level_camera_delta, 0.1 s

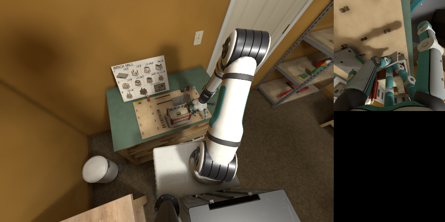R 212 844 494, -17 98 -2, -78 -15 -61, 2, tips 0 -8 146, 94 -31 143, 6 8 148, -6 8 147, -97 -32 141. Base. Camera 920, 0 86 51, 100 0 0

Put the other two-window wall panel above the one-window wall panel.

R498468501497515498498t500508496i496501502m494493495r505493495l503501502 B500500500
